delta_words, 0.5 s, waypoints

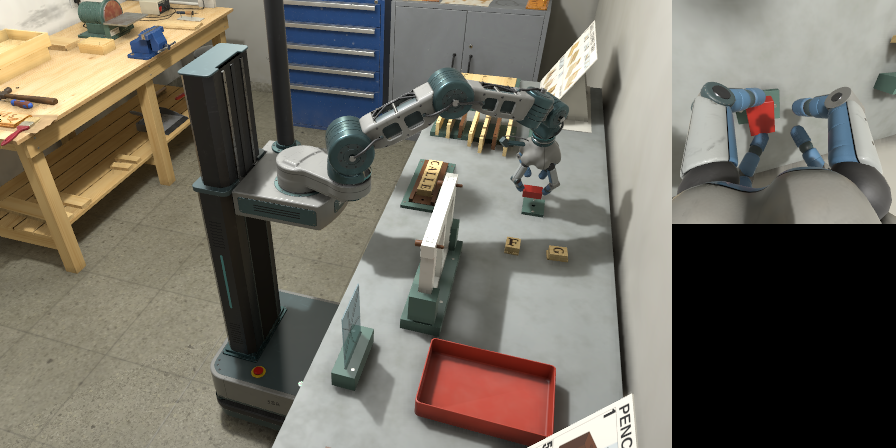R 543 879 1373, 11 96 27, 89 -22 41, 53, tips 0 -45 157, 28 0 152, 0 27 153, -46 0 157. Base. Camera 1758, -2 60 80, 100 3 0

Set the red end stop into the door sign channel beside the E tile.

R left 181 up 15 away 24 tipnear 2 tipright 5 close 15t500513497i500500500m500500500r521500495 B500500500
